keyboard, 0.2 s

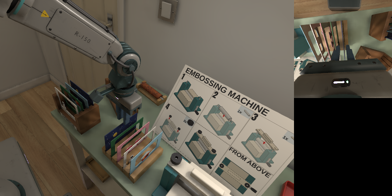R -41 457 404, -1 100 1, -74 -1 67, 20. Camera 608, 6 66 75, 100 -8 0

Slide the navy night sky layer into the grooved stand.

> a5 f17
